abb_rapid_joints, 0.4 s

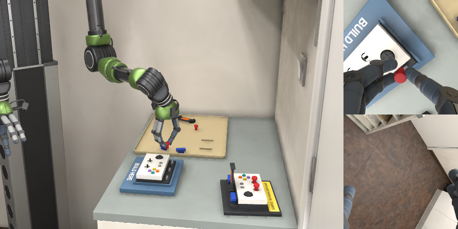R joints 0 -35 130 0 -99 0, 310 -221 1003, 58 0 -82, 82 0 58, 126, tips 0 -75 146, 12 74 147, -12 74 147. L joints -3 0 93 -38 -89 -94, 466 265 939, 0 -4 -100, 12 99 -4, 10, tips 0 14 146, 12 -13 146, -12 -13 147. Torso joints 823. Base. Camera 1600 -653 1534, -73 61 -32, 64 77 0
T_ROB_R: MoveAbsJ [-0.2,-35.4,129.8,-0.1,-99.1,0.4], vmax, fine, tool0;
T_ROB_R: g_MoveTo 126.1;
T_ROB_R: Set_thumb [0.0,-74.9,145.6];
T_ROB_R: Set_index [11.5,73.7,146.7];
T_ROB_R: Set_middle [-11.5,73.7,146.7];
T_ROB_L: MoveAbsJ [-2.7,-0.5,92.6,-37.6,-89.2,-94.4], vmax, fine, tool0;
T_ROB_L: g_MoveTo 10.5;
T_ROB_L: Set_thumb [0.0,14.3,145.8];
T_ROB_L: Set_index [11.5,-13.2,146.4];
T_ROB_L: Set_middle [-11.5,-13.3,147.2];
Set_torso [823.2];
Set_base [0.0,0.0,0.0];

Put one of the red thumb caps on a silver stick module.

T_ROB_R: Set_index [11.5,73.6,146.8];
T_ROB_R: Set_middle [-11.5,73.6,146.8];
T_ROB_L: MoveAbsJ [-12.4,-1.5,91.0,-36.9,-88.8,-90.4], vmax, fine, tool0;
T_ROB_L: g_MoveTo 0.0;
T_ROB_L: Set_thumb [0.0,9.6,144.4];
T_ROB_L: Set_index [11.5,-13.0,146.5];
T_ROB_L: Set_middle [-11.5,-4.7,144.0];
